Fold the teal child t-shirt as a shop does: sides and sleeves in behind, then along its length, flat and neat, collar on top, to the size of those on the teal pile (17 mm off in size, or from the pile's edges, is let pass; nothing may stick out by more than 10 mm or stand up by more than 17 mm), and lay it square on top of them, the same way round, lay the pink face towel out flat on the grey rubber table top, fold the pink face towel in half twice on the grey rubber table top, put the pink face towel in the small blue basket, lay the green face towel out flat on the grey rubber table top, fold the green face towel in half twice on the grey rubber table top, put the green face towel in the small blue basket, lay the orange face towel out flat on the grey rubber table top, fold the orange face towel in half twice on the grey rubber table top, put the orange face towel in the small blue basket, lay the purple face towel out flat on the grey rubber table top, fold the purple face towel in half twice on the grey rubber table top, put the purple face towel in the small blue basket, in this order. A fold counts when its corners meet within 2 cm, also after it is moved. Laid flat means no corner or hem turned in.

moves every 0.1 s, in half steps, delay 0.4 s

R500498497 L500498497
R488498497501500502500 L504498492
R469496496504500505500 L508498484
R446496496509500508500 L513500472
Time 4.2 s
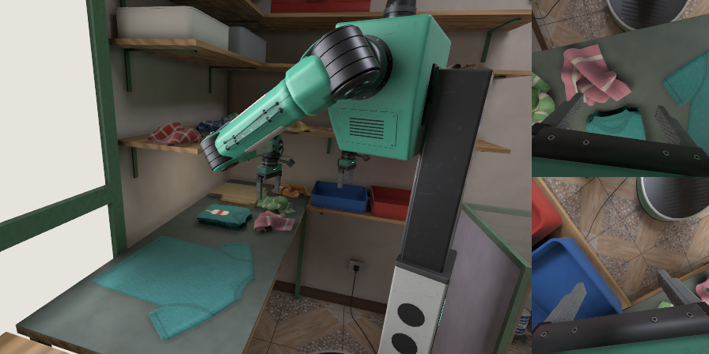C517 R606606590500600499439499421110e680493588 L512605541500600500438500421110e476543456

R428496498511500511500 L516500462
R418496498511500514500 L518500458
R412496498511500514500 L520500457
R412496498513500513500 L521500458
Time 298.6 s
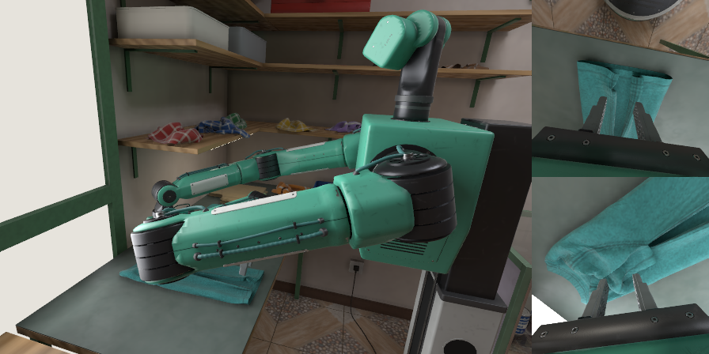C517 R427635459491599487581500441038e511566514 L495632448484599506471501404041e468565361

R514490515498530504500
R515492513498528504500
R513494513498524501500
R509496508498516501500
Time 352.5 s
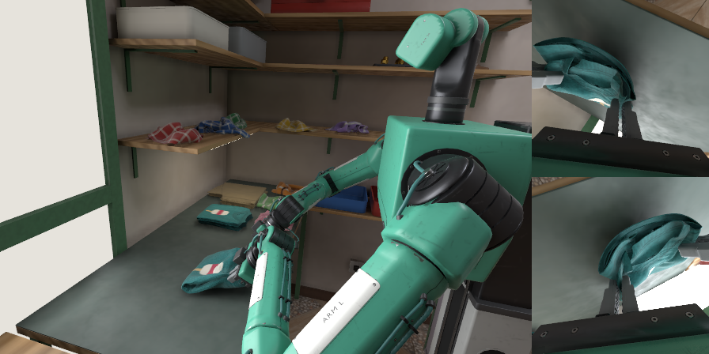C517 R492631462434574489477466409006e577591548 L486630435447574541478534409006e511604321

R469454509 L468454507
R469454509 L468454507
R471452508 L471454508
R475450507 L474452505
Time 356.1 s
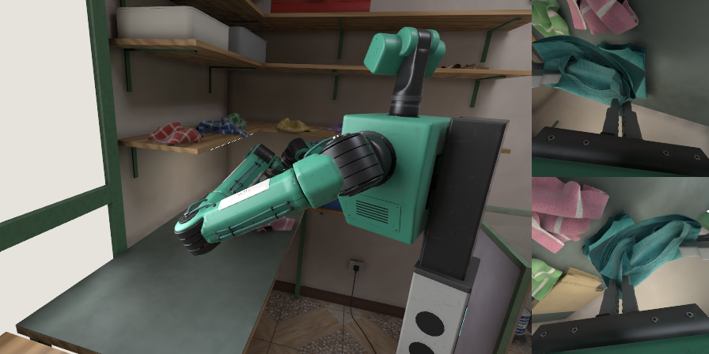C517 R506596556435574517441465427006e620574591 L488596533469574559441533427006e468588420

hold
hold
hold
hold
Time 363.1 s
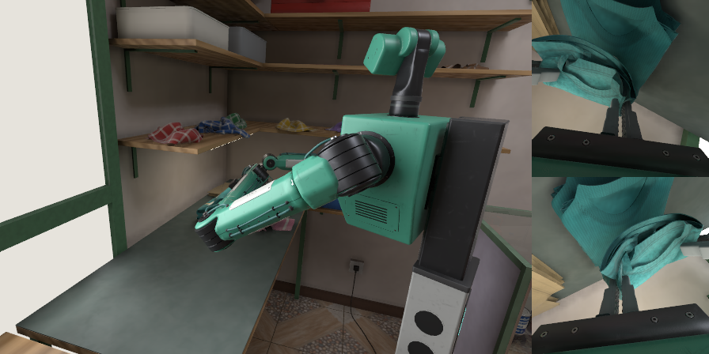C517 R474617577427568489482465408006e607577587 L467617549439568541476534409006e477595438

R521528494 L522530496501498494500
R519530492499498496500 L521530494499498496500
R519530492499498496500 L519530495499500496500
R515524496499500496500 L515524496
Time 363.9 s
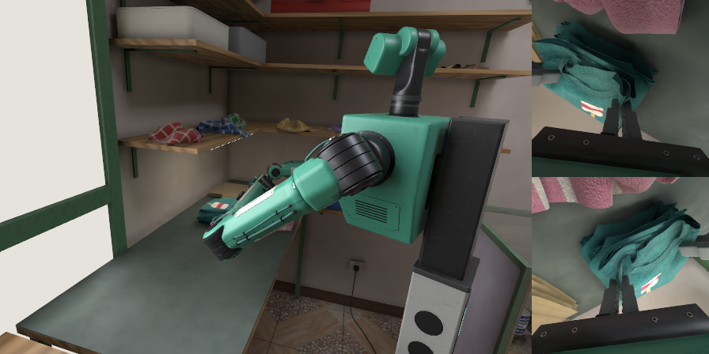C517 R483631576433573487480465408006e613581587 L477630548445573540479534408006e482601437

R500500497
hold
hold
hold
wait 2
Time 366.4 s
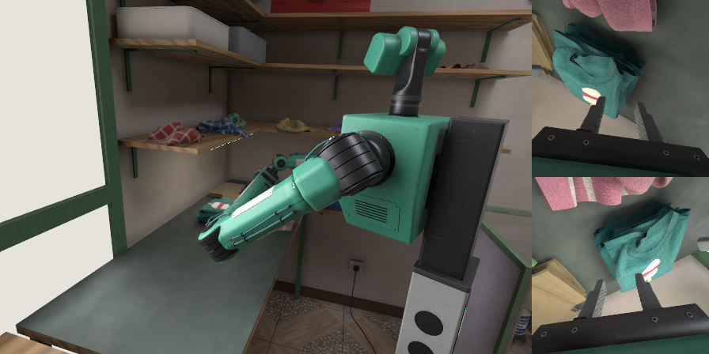C517 R491620580435575488478466409045e619575591 L482620540447575540480534408045e480600434

L505494496
hold
hold
R484510492503498498484 L490512513496502498484
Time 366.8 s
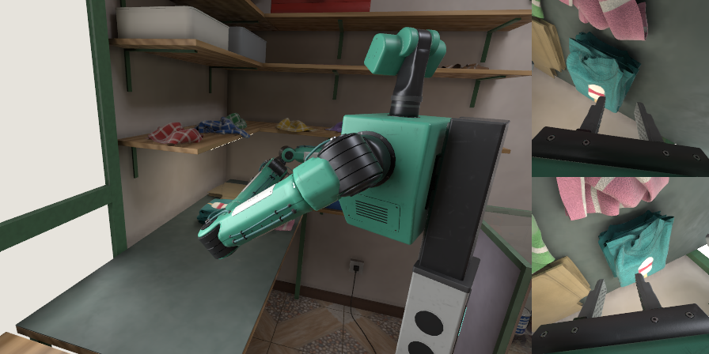C517 R499612580437577487477466409045e627570594 L489612537449577539481534408045e479599435

R466524489508498494460 L478526530492504499460
R450536488512500493460 L465536540487504500465
R443538486512500493480 L462542542484506499500
R445534482509498493500 L464538538490506497500e501486524
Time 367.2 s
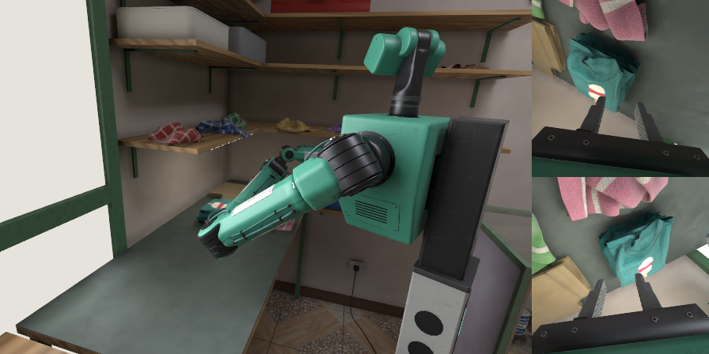C517 R499612580437577487477466409045e627570594 L489612537449577539480534408045e479599436

R454528483502498493500 L468534527496504495500
R476528488 L481530512
R496530495500500497500 L493530498500500497500
R510530500 L499530488
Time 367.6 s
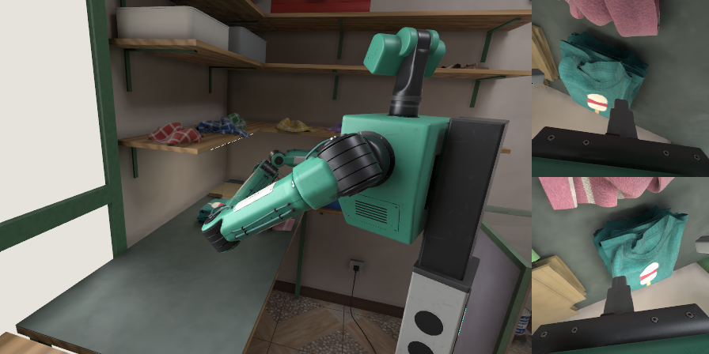C517 R489619578441580492477474406000e615573591 L483619545451581533478525406000e480597442

R513530500 L499528486
R514530502e509508498 L499526483
R514526502 L499524483
R511518501 L499520486
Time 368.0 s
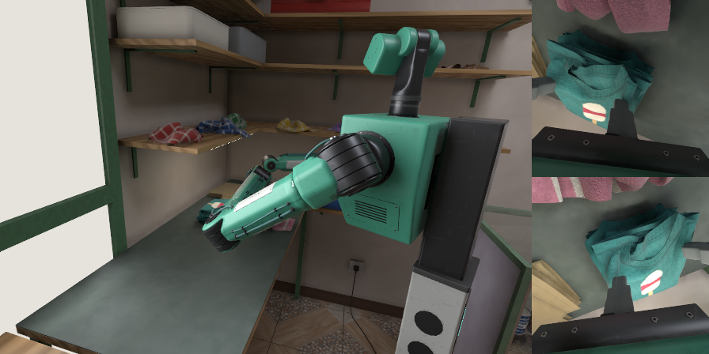C517 R483627576444583492477476406000e607575588 L478628549454583532477524406000e481597442

R509512498 L501514489
R504506499
L499512493
hold
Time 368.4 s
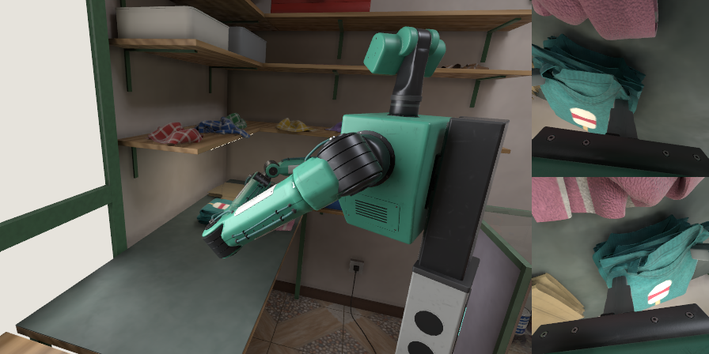C517 R486634577444583492477476406000e609577588 L478633546454582533477525406000e481600438

hold
hold
hold
hold
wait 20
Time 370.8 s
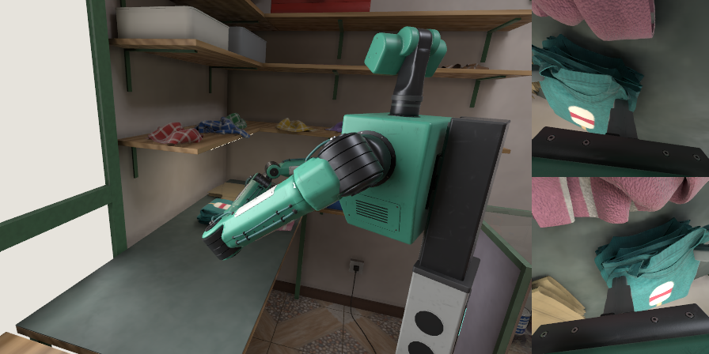C517 R487634577444582492477476406000e610578587 L478633545454582534477525406000e481601437

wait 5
R503510498 L499518493
R504516499500502500500 L498522491494500499500
hold
hold
L492522493
hold
hold
R494504499 L485512494
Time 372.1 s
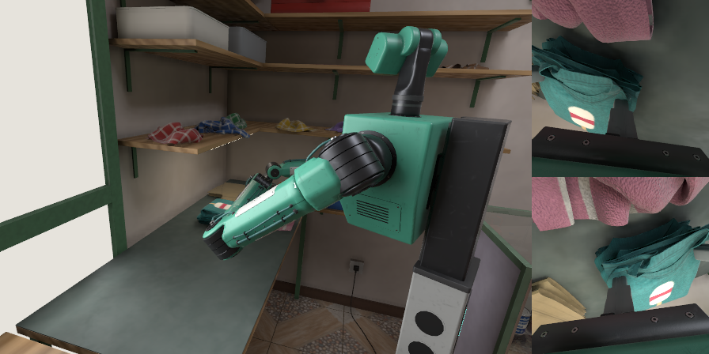C517 R487634576443582493477475406000e611578587 L478633545454582534476525406000e482601437

R493494501 L482504494e492492499
R491478502502500499500 L479490493e487486500
R490462503 L479472493498498504500
R481450505502500503500 L478458494499498506500
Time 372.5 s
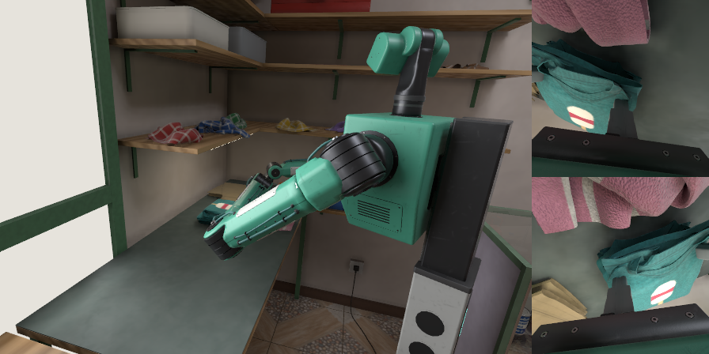C517 R488634577443582493476475406000e611578587 L479633545454582533476524406000e482601437

R471450508503502508500 L475454497501498507500
R469460509 L473462498502498506500
R475472507501500504500 L477474500501498504500
R485486504 L487486500
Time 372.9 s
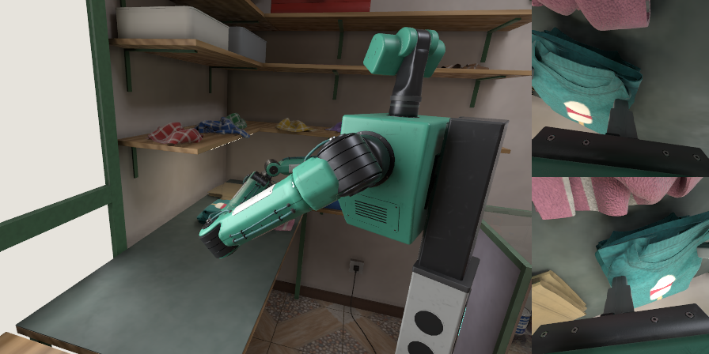C517 R486631578444583493476476406000e610576588 L475631544453583531477523405000e479599437

R497496500 L497494500501500502500
hold
hold
R478498502501502502500 L484498505
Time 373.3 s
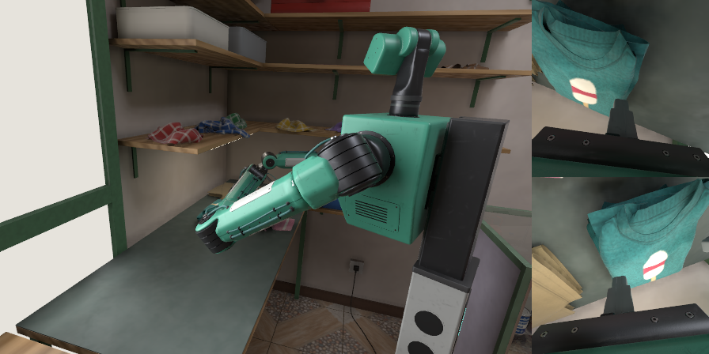C517 R480622580441580495476476406000e606573588 L470623544450581531477522405000e477595437

R457498506 L463496514501500502500
R442498507500500503500 L450494521502502503500e490482510
R439500507501500504500 L449498522504502502500e490482510
R451508502 L459508519
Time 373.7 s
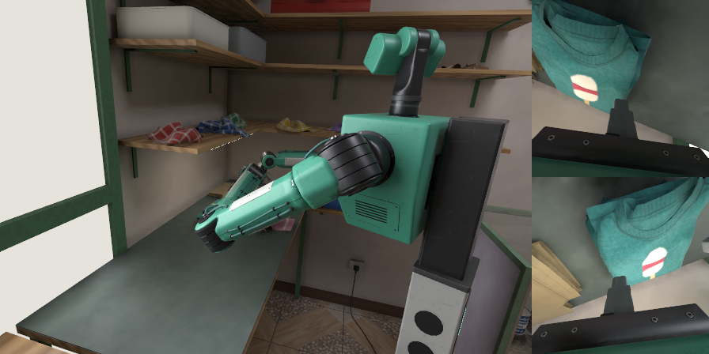C517 R479622580441580495477476406000e606573588 L469622544449580531477523405000e477595437

R466516499501502502500 L475518514501500502500
R480526498e472506481 L486526508
R490532497 L492530503
R497530500 L497528500
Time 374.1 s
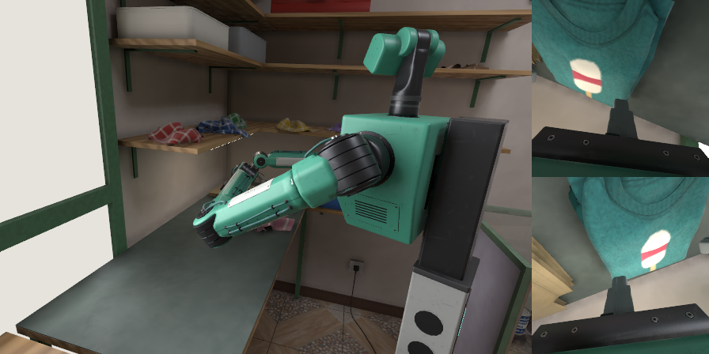C517 R468622582439579495477476406000e595573584 L459622548448579533476524406000e475592439

R499528498 L499524498
R502520499 L499516498
R502514499 L500510497
hold
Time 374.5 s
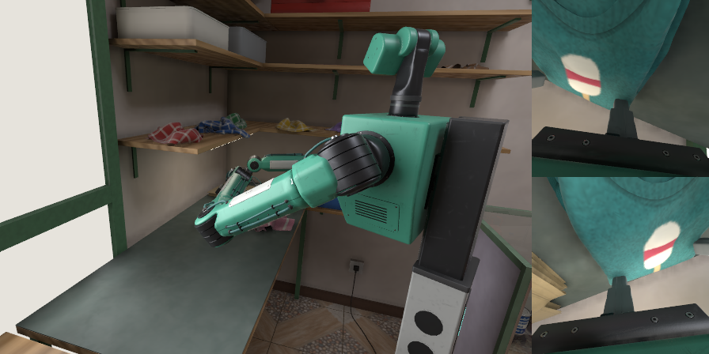C517 R462628582438579496476476406000e589575580 L455628551448579533476524406000e476593440

hold
hold
hold
hold
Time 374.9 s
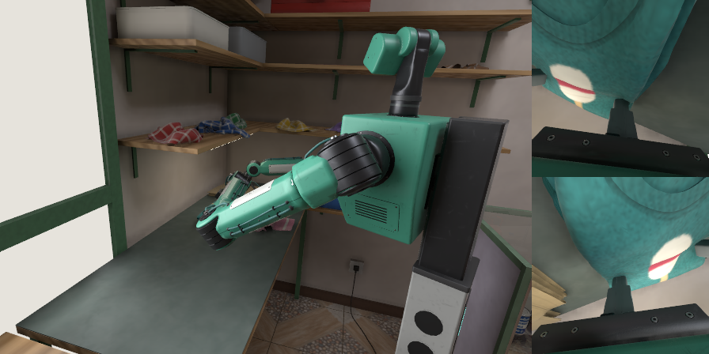C517 R462633582438579496476476406000e589577578 L455632551448578533476524406000e477594440

R503498500
hold
hold
R502498499
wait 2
R502500499 L502500499
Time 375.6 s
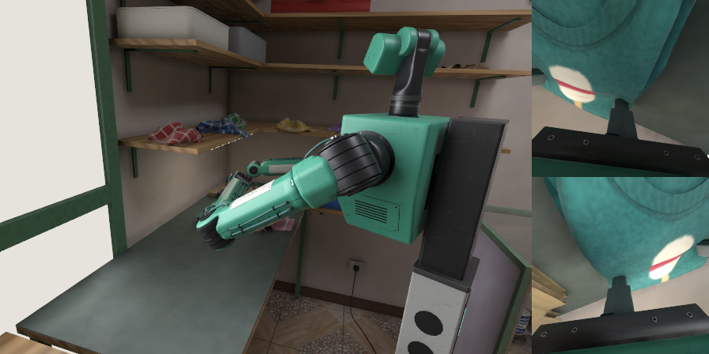C517 R462633583438579496476476406000e589577578 L455632551448578533476524406000e477594440

hold
R502502499
R502502499 L500502497
R499502498 L497502500
R494502499 L493500501
R493502501 L492498499
R490502500 L490500500
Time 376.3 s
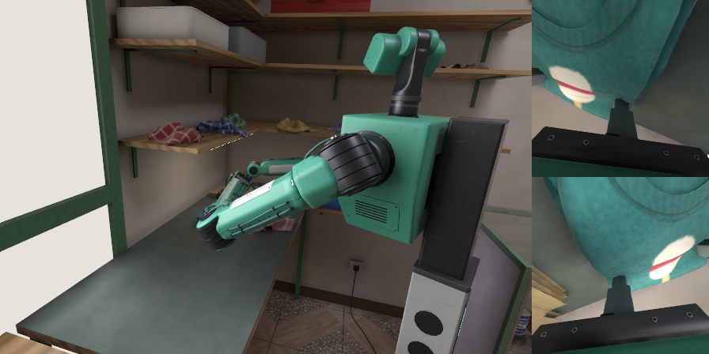C517 R462633583438579496476476406000e589577578 L455632551448578533476524406000e477594440

R490500500 L491502502
R492500499 L491500502
R492502499 L491500502
R492500499 L491500502
